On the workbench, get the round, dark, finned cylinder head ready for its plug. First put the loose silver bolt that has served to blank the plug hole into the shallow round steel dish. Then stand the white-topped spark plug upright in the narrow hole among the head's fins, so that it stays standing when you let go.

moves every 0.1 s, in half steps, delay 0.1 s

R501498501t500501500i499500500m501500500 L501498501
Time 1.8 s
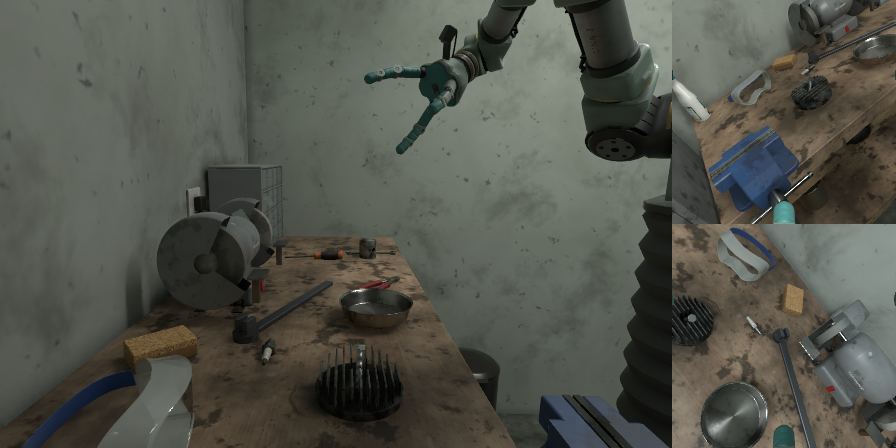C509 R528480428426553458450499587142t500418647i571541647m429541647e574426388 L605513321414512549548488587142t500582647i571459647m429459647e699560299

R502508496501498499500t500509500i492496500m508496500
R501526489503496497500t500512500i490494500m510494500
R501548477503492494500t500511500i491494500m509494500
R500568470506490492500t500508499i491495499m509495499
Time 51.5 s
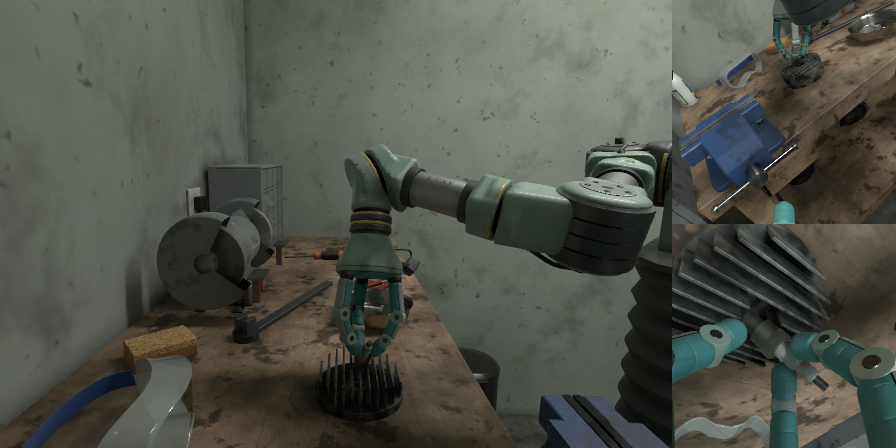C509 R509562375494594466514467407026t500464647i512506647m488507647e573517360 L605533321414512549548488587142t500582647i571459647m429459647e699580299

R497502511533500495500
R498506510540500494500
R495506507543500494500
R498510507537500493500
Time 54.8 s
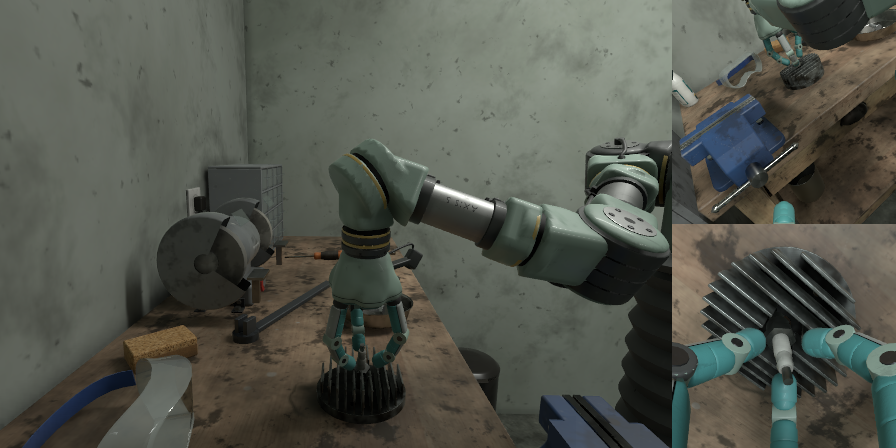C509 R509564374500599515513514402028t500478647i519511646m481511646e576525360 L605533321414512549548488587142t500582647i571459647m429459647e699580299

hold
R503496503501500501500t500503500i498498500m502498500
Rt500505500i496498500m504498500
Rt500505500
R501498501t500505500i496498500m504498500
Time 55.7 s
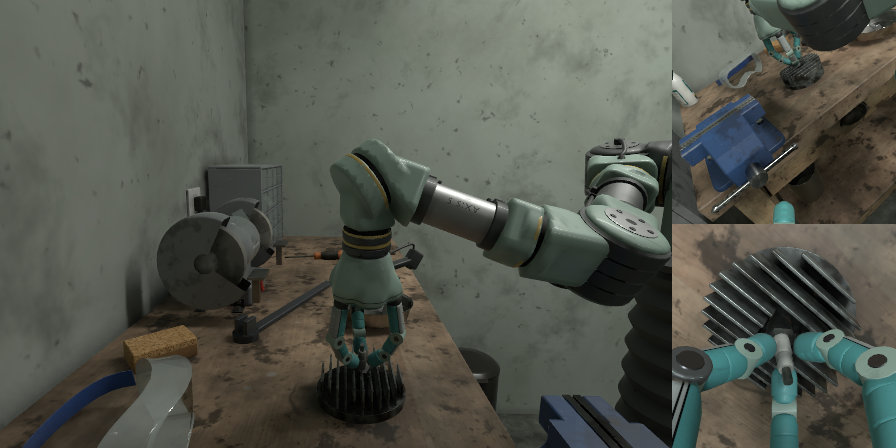C509 R509564374499599515513515402014t500486647i513508647m487508647e577525359 L605533321414512549548488587142t500582647i571459647m429459647e699580299

R502488517477500499500t500505500i496497500m504498500
R500486518476500500500t500502500i499500500m501500500
R501486513483500499500t500510494i487493492m513493492
R501486507t500519487i475486481m525486481
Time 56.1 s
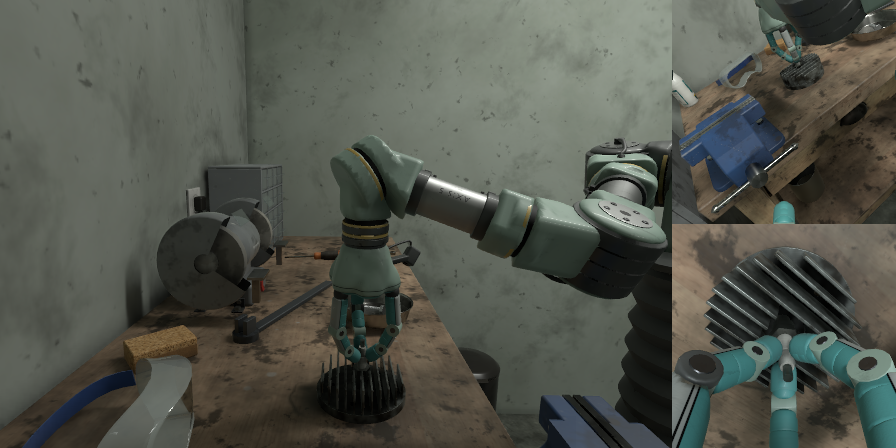C509 R509563376500600504513504401008t500490648i511506647m489506647e575523360 L605533321414512549548488587142t500582647i571459647m429459647e699580299

Rt500525481i468481471m532481471
Rt500523483i469482473m531482473
Rt500522485
Ri470483474m531483474
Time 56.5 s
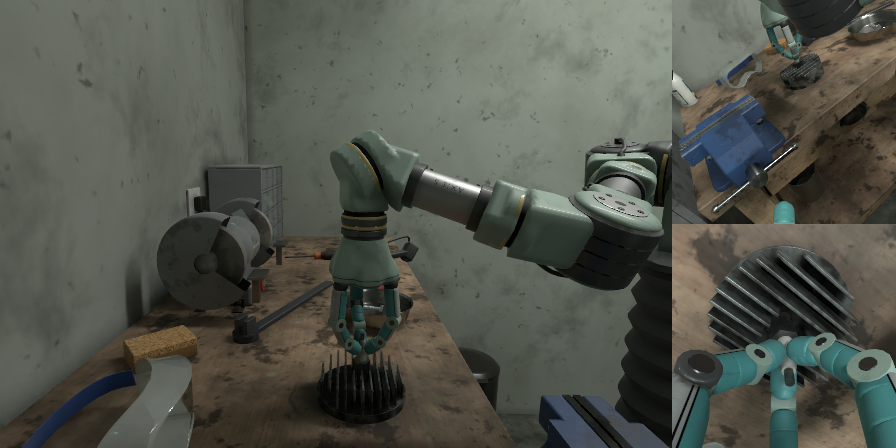C509 R509562376500600500513500401003t500493645i509505645m490505646e575521360 L605533321414512549548488587142t500582647i571459647m429459647e699580299

hold
R501496504499500501500
R500502506492500500500
R500508508483500496500
R500510508
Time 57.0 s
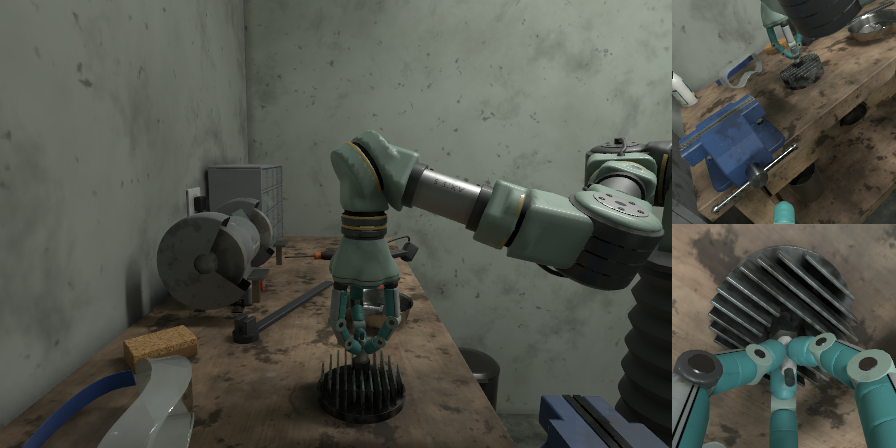C509 R509562376500600499514499401003t500493645i509505645m491505646e574521360 L605533321414512549548488587142t500582647i571459647m429459647e699580299

R500506506
R501504501
R501502501500496500500
R503500500500480500500
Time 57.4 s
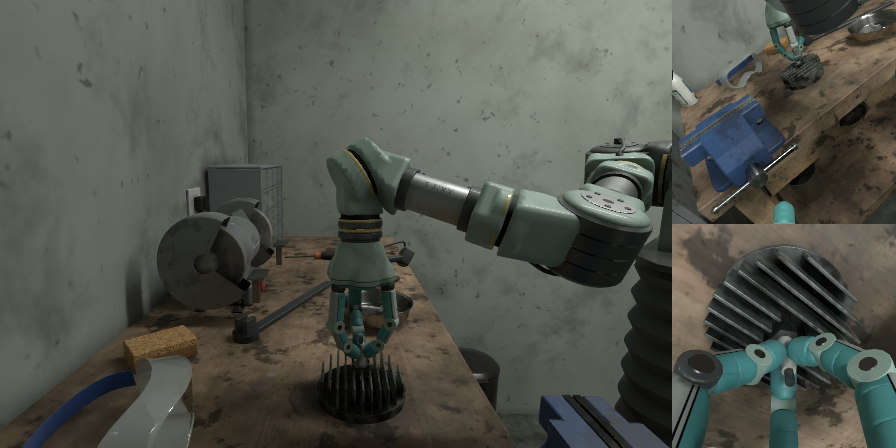C509 R508564377502600493513492401003t500493645i509505645m491505646e573521361 L605533321414512549548488587142t500582647i571459647m429459647e699580299

R501498501500462500500i469483474m532484474
R500498500501448501500
R499498499501444499500
R499498499503442497500
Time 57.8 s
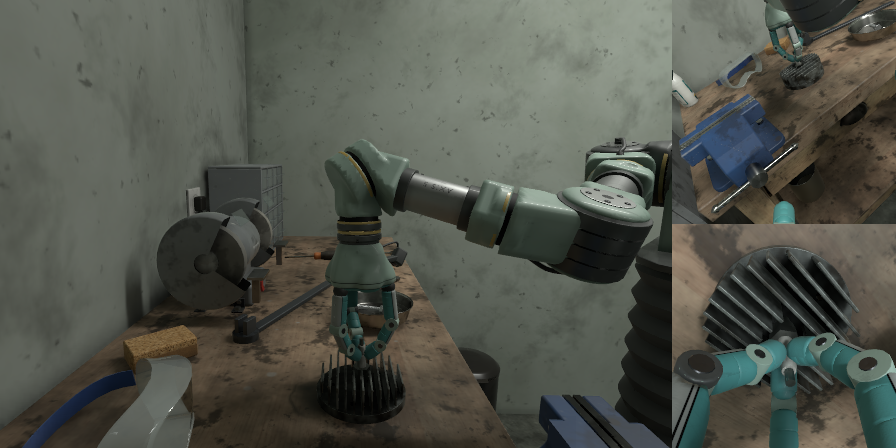C509 R508564377503600493527493404003t500493645i509505645m491505646e573519361 L605533321414512549548488587142t500582647i571459647m429459647e699580299

R497498500500442494500
R497498503497442497500
R498498507494442500500
R501498507494442503500
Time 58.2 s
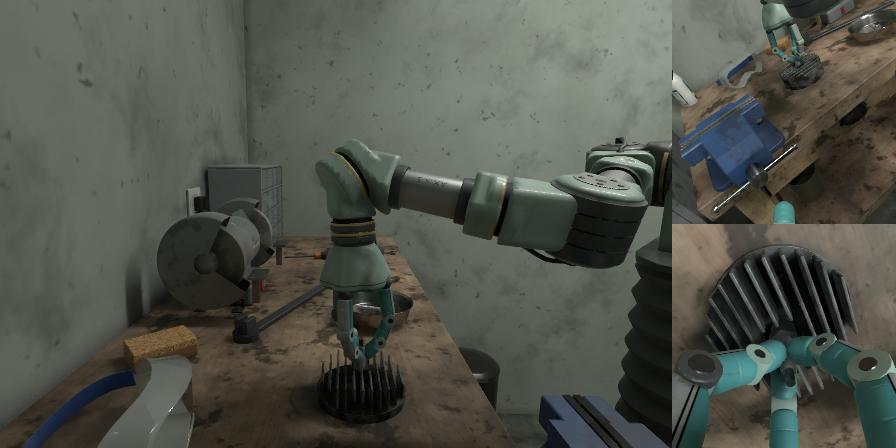C509 R508564376507600495558493419003t500493645i509505645m491505646e571515362 L605533321414512549548488587142t500582647i571459647m429459647e699580299

R503498506496444504500
R506496503497444506500
R506496500500444506500
R507496499503442506500t500521486i469484473m532484473
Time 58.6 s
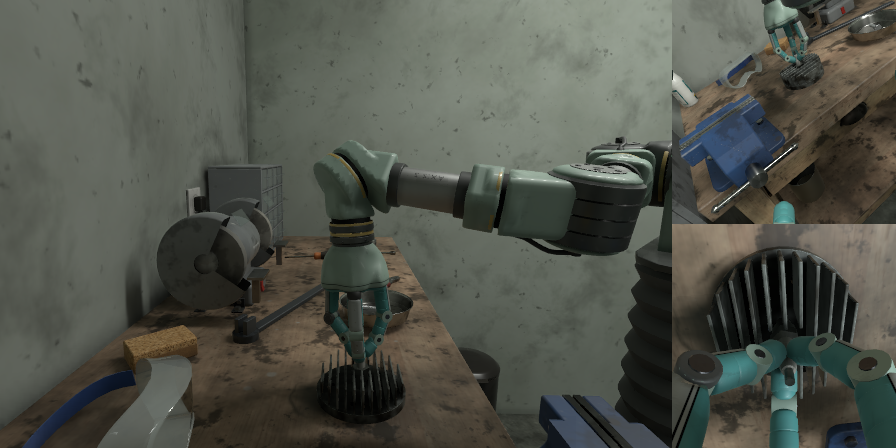C509 R508564377507600495585491447003t500493645i509505645m491505646e571512361 L605533321414512549548488587142t500582647i571459647m429459647e699580299

R504498496506442503500
R503498494507442502500
R499498496507442499500
R499498499503442497500
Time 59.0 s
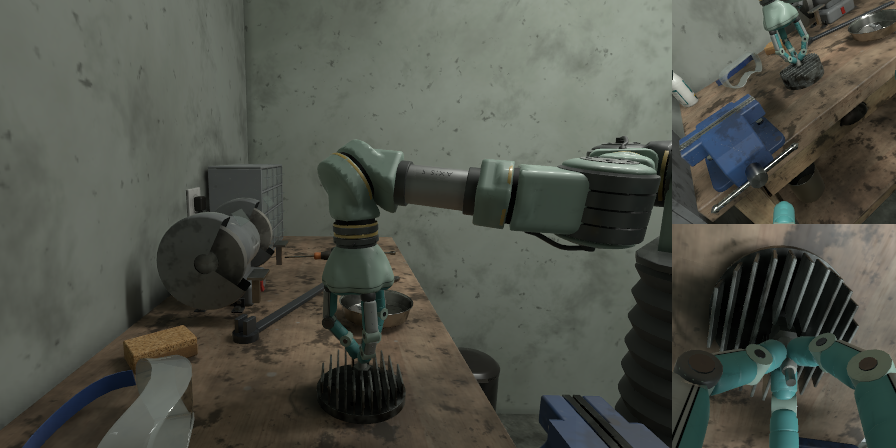C509 R508564376506600499598494480003t500493645i509506645m491505646e573510359 L605533321414512549548488587142t500582647i571459647m429459647e699580299

R499498501500444494500
R498496504497444497500
R500496503497446500500
R503500503499462501500
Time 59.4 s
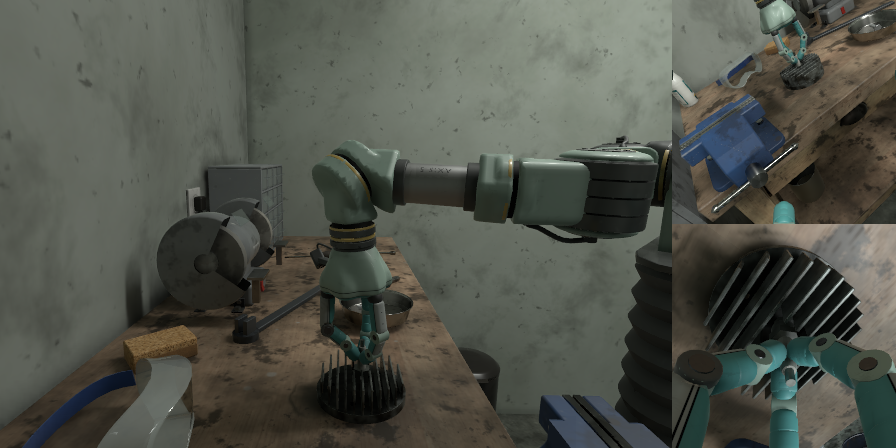C509 R508565376508600503599492514003t500493645i509506645m491505646e572507360 L605533321414512549548488587142t500582647i571459647m429459647e699580299

R503504503
hold
hold
hold
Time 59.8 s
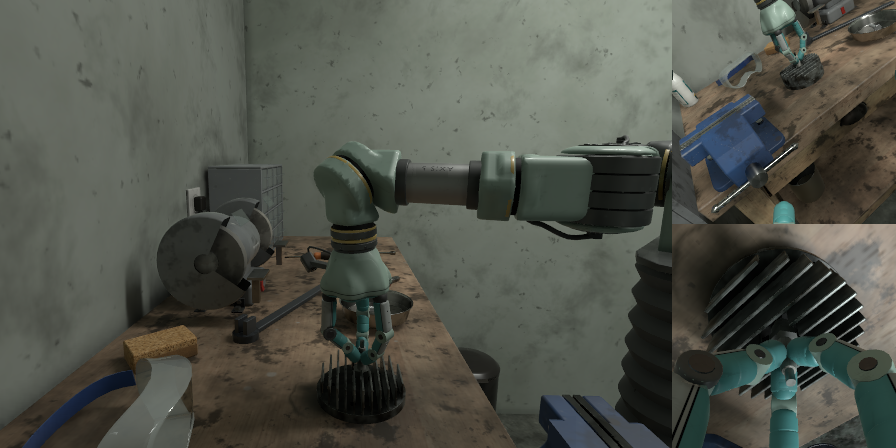C509 R508565376507600503595493530003t500493645i509506645m491505646e573507359 L605533321414512549548488587142t500582647i571459647m429459647e699580299

R501498501500500500500
Rt500520487i468484473m533485472
hold
hold
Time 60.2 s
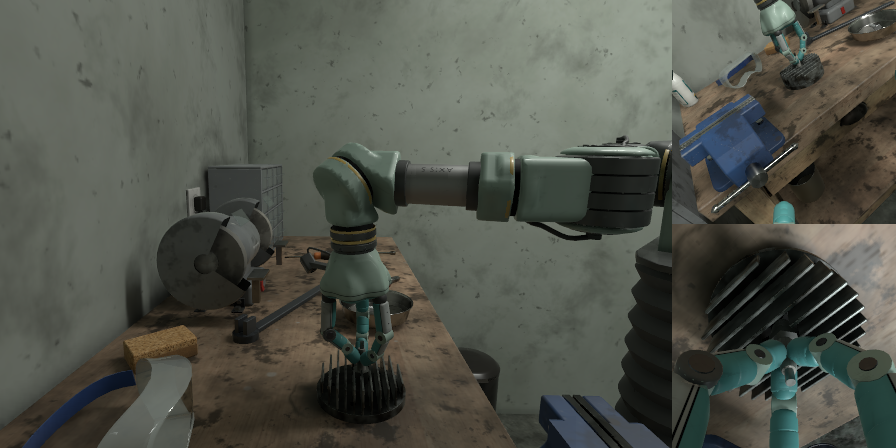C509 R508566376507600503595493530003t500493645i509506645m491505645e573507359 L605533321414512549548488587142t500582647i571459647m429459647e699580299

R503500503
hold
R503500503
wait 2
R500498503t500510494i482491488m519492488
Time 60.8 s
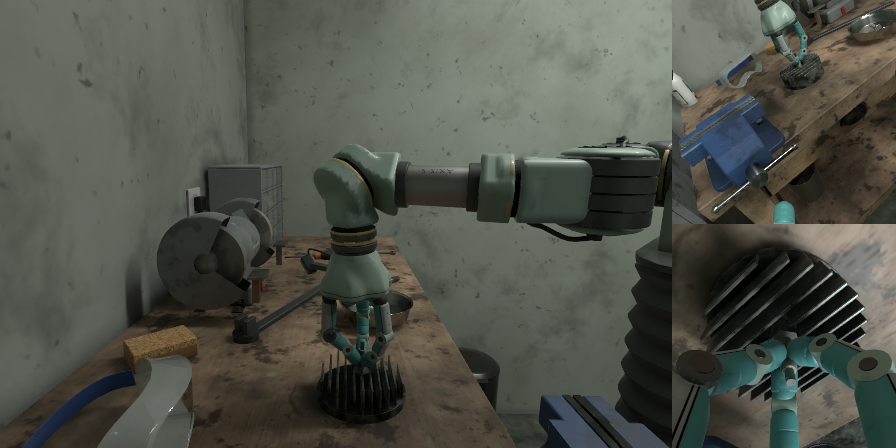C509 R508566376507600503595493530003t500493645i509506645m491506645e573507359 L605533321414512549548488587142t500582647i571459647m429459647e699580299

Rt500499500i499500500m501500500
Rt500499500i501501500m499501500
Rt500498500i502501500m498501500
Rt500497499i502502499m498502499
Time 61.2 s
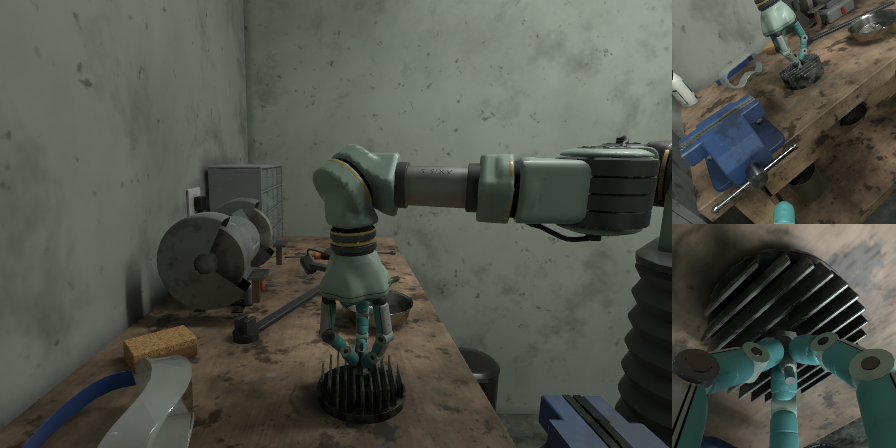C509 R508566376507600503595493530007t500491645i511507646m489506646e573507359 L605533321414512549548488587142t500582647i571459647m429459647e699580299

Rt500491500i507504500m494504500
Rt500483501i513507500m486508500
Ri511506501m488507501
Rt500490501m492504500
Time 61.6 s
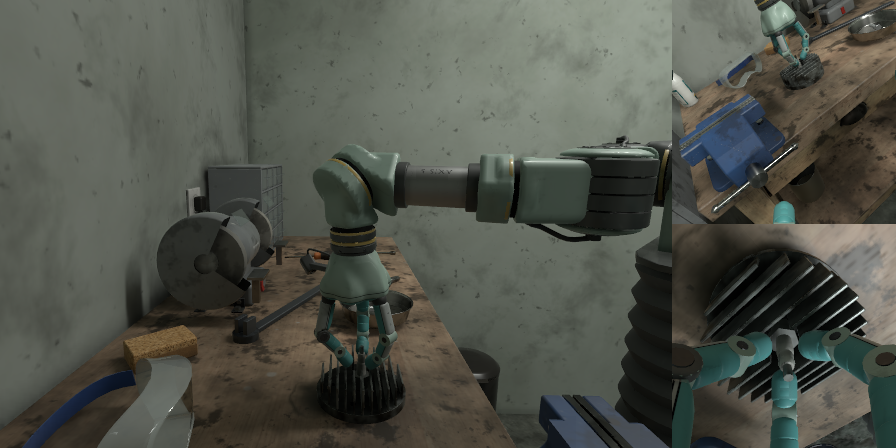C509 R508566376507600503595493530028t500479646i519511646m481511646e573507359 L605533321414512549548488587142t500582647i571459647m429459647e699580299

Rm497501500
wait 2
Ri501500500
hold
R501488501
R501472501
R504452502499500501500
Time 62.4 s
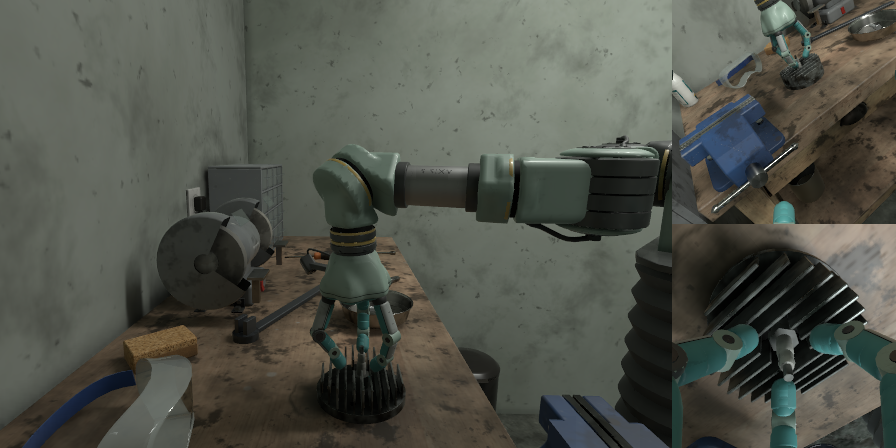C509 R508566376507600503595493530040t500472646i524514647m476514646e573507359 L605533321414512549548488587142t500582647i571459647m429459647e699580299

R507434505497500506500
R515428508492500512500
R525426513489500523500
R530440516487500528500
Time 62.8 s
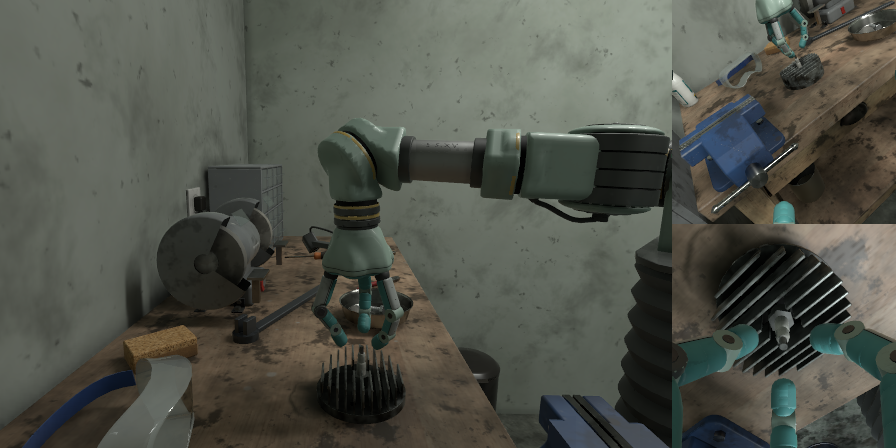C509 R509556377504600502595496530040t500472646i524514647m476514646e575500358 L605533321414512549548488587142t500582647i571459647m429459647e699580299

R529454514489500526500
R523468520492502518500e523516484
R519476521494502514500e505578493 Le496500501
R518474514492500518500e497616500
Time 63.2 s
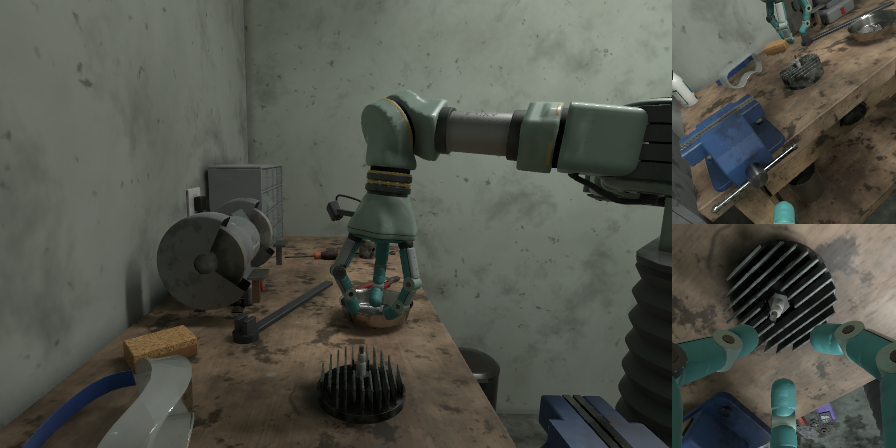C509 R513548379488599495595513530040t500472646i524514647m476514646e583497353 L605533321414512549548488587142t500582647i571459647m429459647e699580299

R522468507487498525500e512602495
R525462504487498528500e516572497
R519472507490498519500e511540498
hold
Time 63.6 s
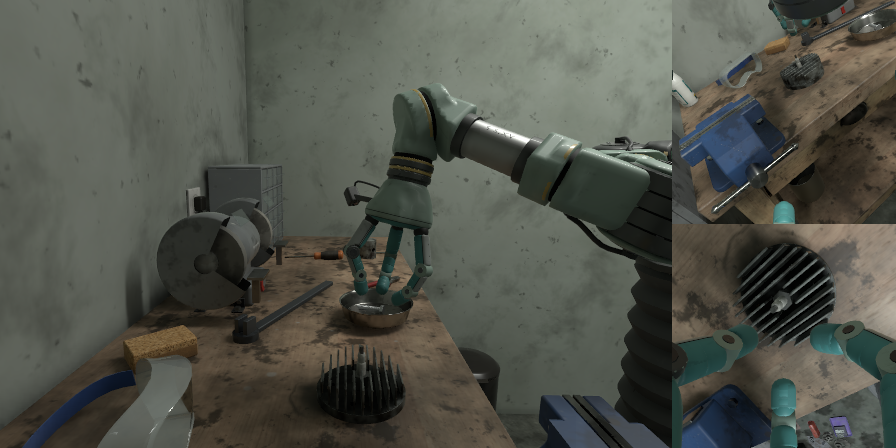C509 R516543380476596489592527529040t500472646i524514647m476514646e585513352 L604533321414512549548488587142t500582647i571459647m429459647e699580299

R503496503
hold
hold
hold
